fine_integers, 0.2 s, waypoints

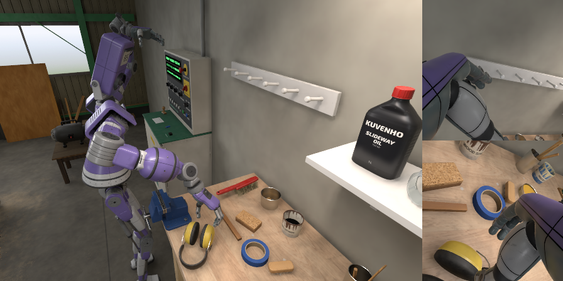R 270 -597 149, -16 -3 -99, 76 -64 -11, 57, tips 15 11 124, 21 82 126, 4 83 125, -12 83 122. L 270 82 752, 16 -82 -55, -98 -9 -15, 96, tips 15 12 123, 21 -106 124, 4 -106 125, -13 -107 122. Camera -7 -1221 861, 38 80 -47, 90 -43 0
26972,-59655,14905,-27973,-13056,2425,5670,1461,1082,12422,2099,8235,12569,405,8269,12536,-1241,8341,12170,27012,8245,75171,16926,-16722,10619,9600,1502,1196,12309,2112,-10564,12425,395,-10617,12530,-1257,-10691,12154

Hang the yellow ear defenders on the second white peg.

26930,-59983,12106,-28006,-13134,2493,5656,1456,1073,12426,2096,8251,12570,404,8266,12540,-1247,8384,12171,26999,8252,75171,16924,-16723,10616,9600,1502,1196,12309,2112,-10564,12425,395,-10617,12531,-1257,-10691,12154
